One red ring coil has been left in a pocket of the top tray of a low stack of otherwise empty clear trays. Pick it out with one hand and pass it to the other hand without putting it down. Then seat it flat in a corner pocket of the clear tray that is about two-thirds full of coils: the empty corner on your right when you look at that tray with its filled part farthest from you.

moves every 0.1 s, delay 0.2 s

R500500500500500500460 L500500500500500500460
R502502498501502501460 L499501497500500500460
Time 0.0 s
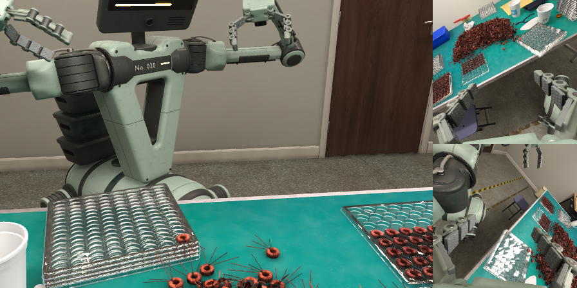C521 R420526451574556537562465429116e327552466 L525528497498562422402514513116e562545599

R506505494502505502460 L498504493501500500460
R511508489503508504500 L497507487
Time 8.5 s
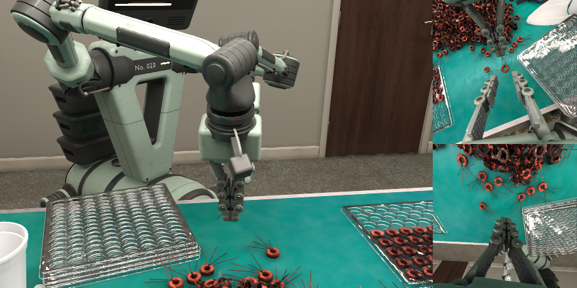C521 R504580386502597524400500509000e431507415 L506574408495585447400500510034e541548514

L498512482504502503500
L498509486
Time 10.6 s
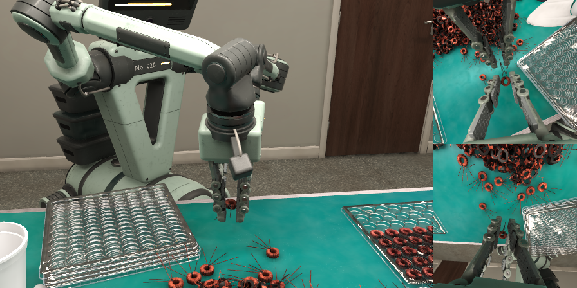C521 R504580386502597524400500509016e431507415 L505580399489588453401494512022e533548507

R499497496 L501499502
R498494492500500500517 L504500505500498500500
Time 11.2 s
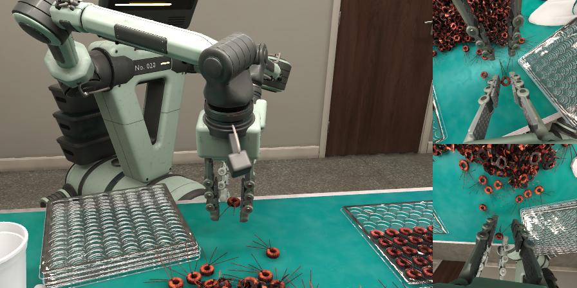C521 R502577382502597523400500508041e430506415 L508580402491588452400495508022e537549511

R473488493487492500500 L543505515499487499500
R472488494486491500513e461488503 L544505516499487499500
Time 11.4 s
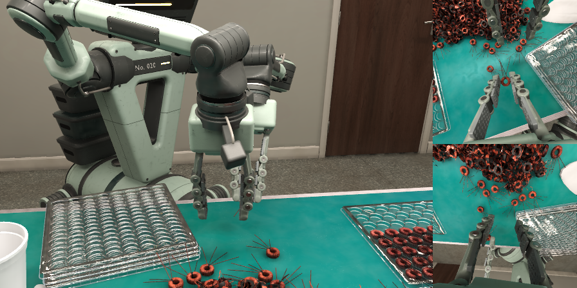C521 R498574380502599516400501504051e424502416 L516581405496587452400495500022e542550515

R471488493486491499500 L542505516500487498500
R472489493487492499514 L542505515500487498500
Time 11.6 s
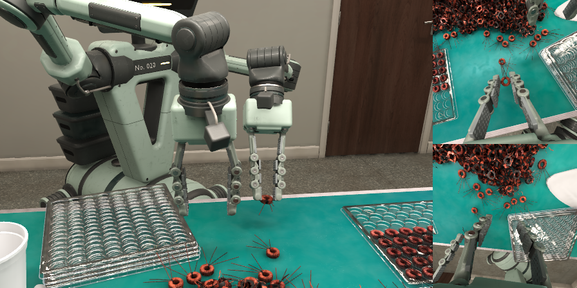C521 R492572378501600505400501497060e415499417 L526582408501587450401496490022e546550520

R473489494488492500500 L543505515499487498500
R477490495489493500507 L544506516499487499500
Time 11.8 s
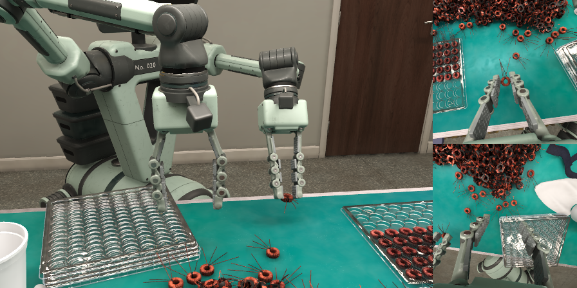C521 R485569377503600494401502490069e406497418 L535583412507587451402497480022e549551524

R483493496492495500500 L543506516499487498500
R490497498496497501500 L542506515499488498500
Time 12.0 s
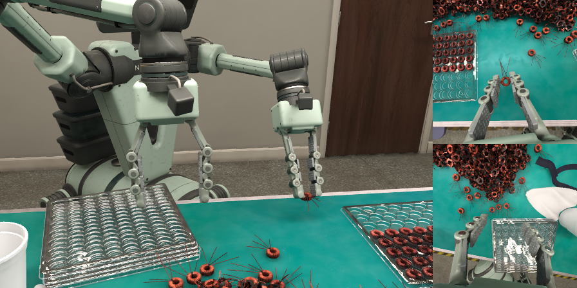C521 R479567376504599485401501483079e398496420 L545585415513586451404498471022e552551528

R496499499 L540506514499488499500
L532508512500490499500
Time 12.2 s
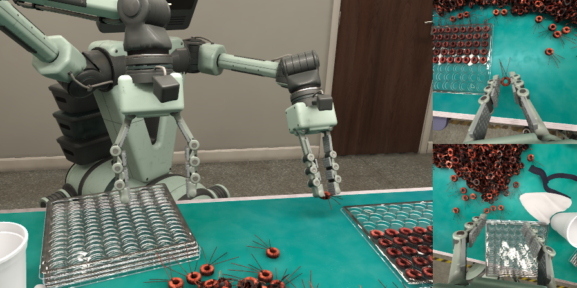C521 R476565375505598480402501480080e395496420 L555586419519585452408499461022e554552532

R500500500500500500500 L520512508500494499500
L511513504500497499500
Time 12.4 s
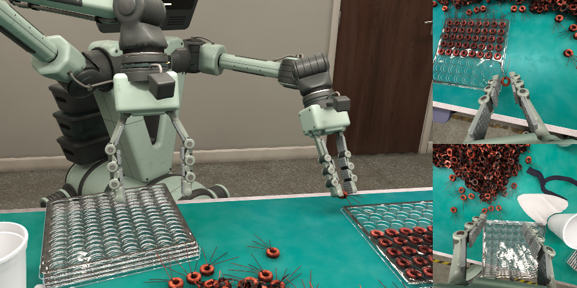C521 R476565375504598480402500480080e395496420 L563587422524585453412499453022e555553534

L504511501
L501507500500499500500
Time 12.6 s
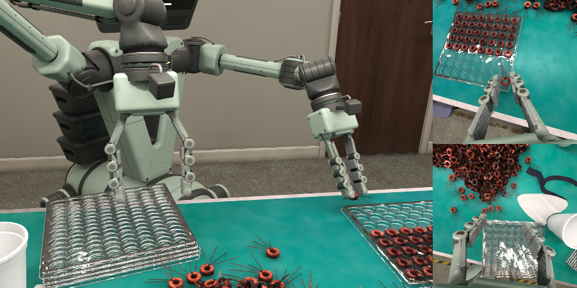C521 R476565375504598480402500479080e395496420 L567590424526585454413500450022e556554536

hold
hold
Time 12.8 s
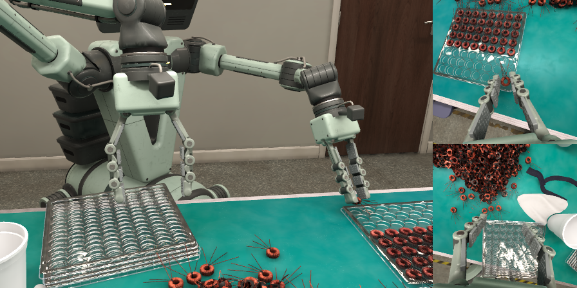C521 R476565375504598480402500479080e395496420 L567593424526585454414500450022e556555536

hold
L500502500
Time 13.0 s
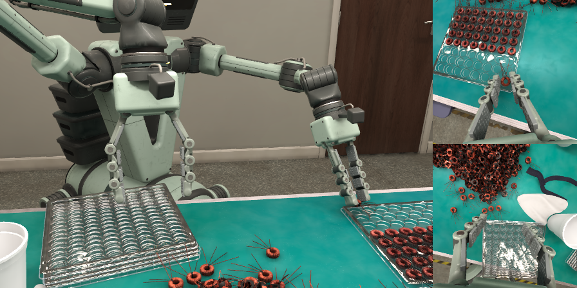C521 R476565375504598480402500479080e395496420 L567593424527585454414500449022e556555536

L501503500
L502505500
L503506500
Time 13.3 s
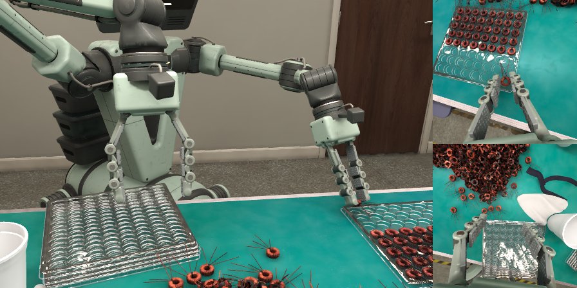C521 R476565375504598480402500480080e395496420 L567593424527585454414500449022e556555536

L502506500
L501505501
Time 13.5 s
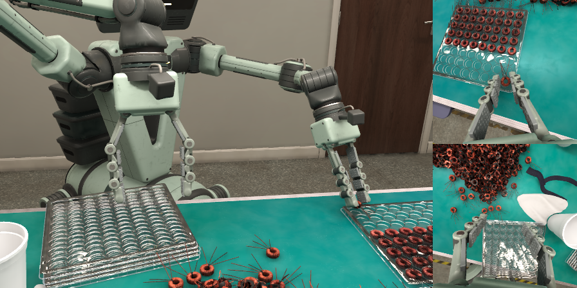C521 R476565375504598480402500480080e395496420 L568594424527585454414500449022e556556536

L500504501
hold
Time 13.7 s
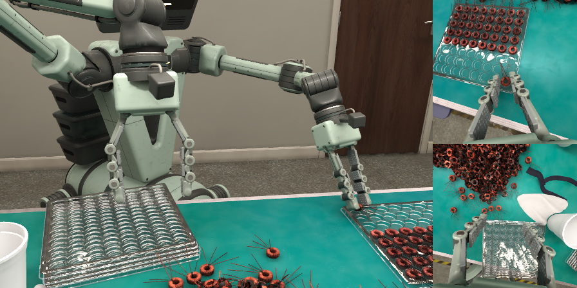C521 R476565375504598480402500480080e395496420 L568596424527585454414500449022e556556536

L500501500
hold
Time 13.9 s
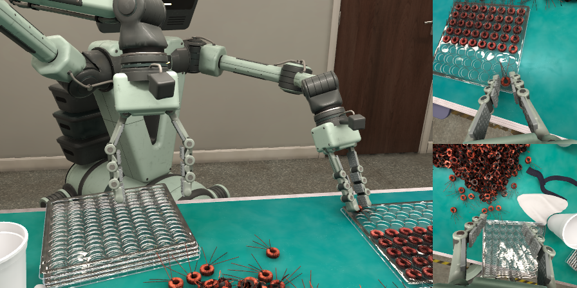C521 R476565375504598480402500480080e395496420 L568596424527585454414500449022e556557536

hold
L500500500500500500510
L500500500500500500508
hold
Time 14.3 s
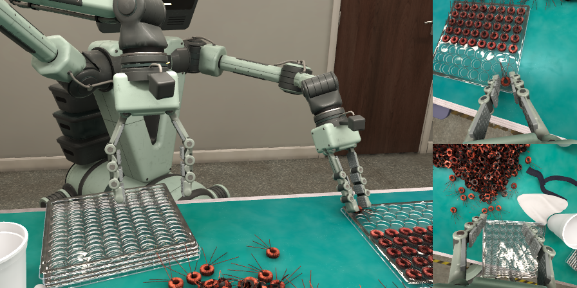C521 R476565375504598480402500480080e395496420 L568597424527585454414500449022e556557536

hold
hold
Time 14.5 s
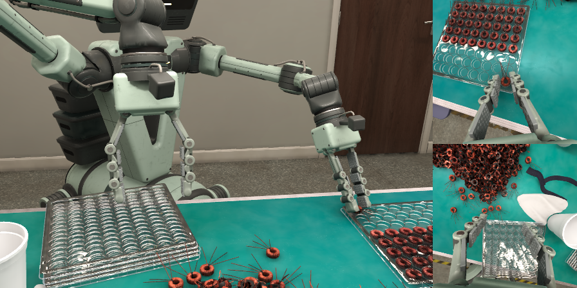C521 R476565375504598480402500480080e395496420 L568596424527585454414500449028e556557536

L499497500
L499492501500500500514
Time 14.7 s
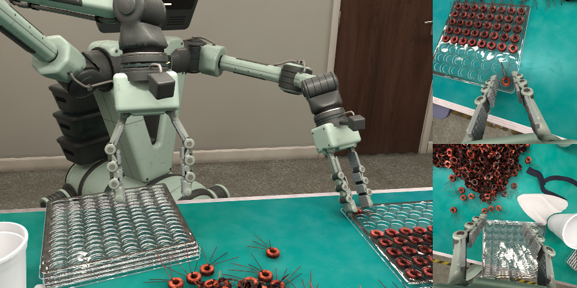C521 R476565375504598480402500480080e395496420 L568596424527585454414500449030e556557536

L497483504
L495476509500500500533
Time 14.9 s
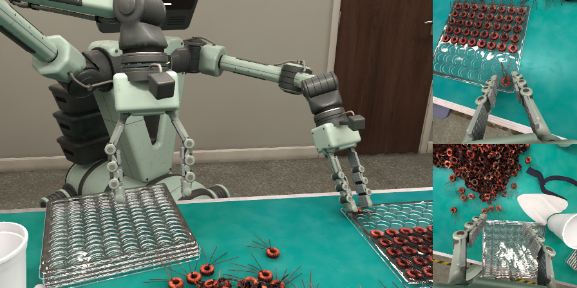C521 R476565375504598480402500480080e395496420 L568596424527585454414500449030e556556536

L493470513
L491468516500500500540
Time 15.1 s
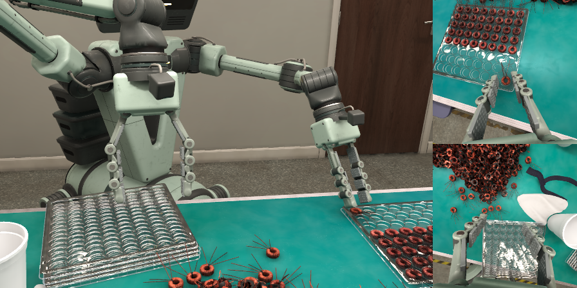C521 R476565375504598480402500480080e395496420 L567591425527585454414500449030e557554538

L492474514
L495483509
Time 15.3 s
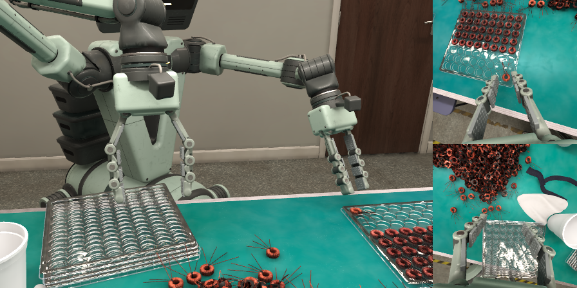C521 R476565375504598480402500480080e395496420 L565584429527585454414500449038e558551540

L498492504
hold
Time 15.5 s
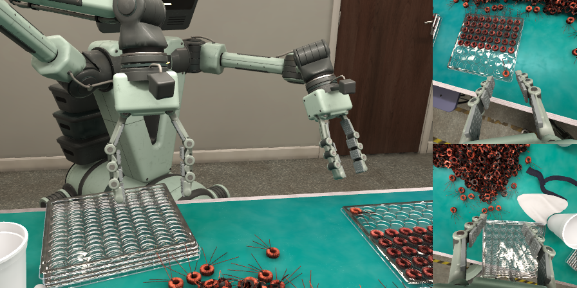C521 R476565375504598480402500480080e395496420 L564579431527585454414500449063e559549541

L500500500
hold
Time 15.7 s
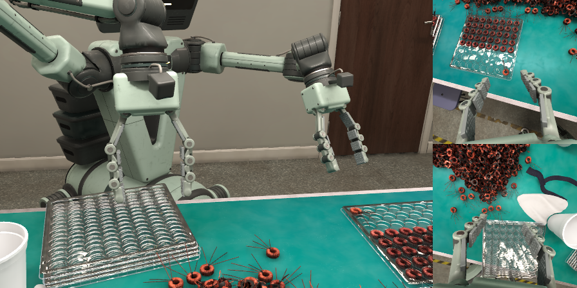C521 R476565375504598480402500480080e395496420 L563578432527585454414500449070e559548542

hold
hold
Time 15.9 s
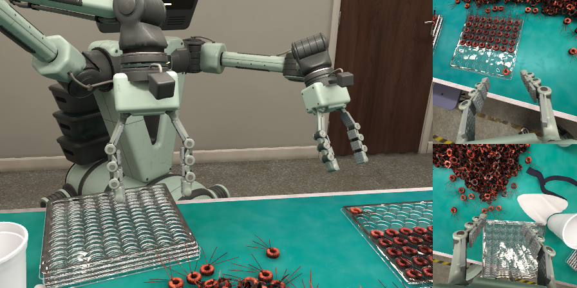C521 R476565375504598480402500480080e395496420 L563578432527585454414500449070e559548541

hold
hold
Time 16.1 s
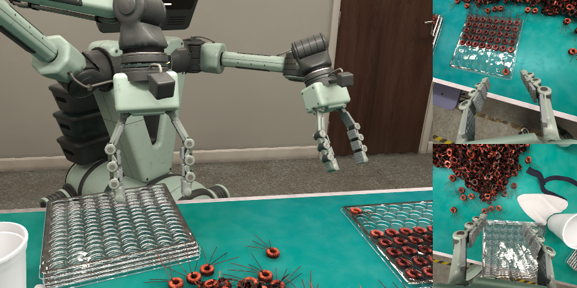C521 R476565375504598480402500480080e395496420 L563578432527585454414500449070e559548541

hold
hold
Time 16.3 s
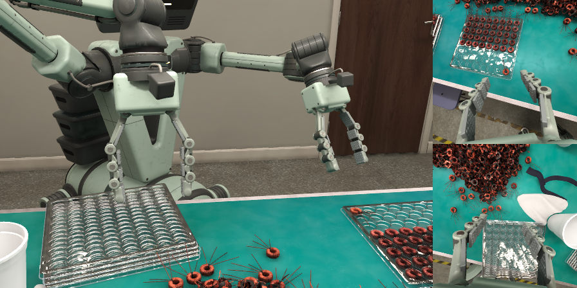C521 R476565375504598480402500480080e395496420 L563578432527585454414500449070e559548541

hold
hold
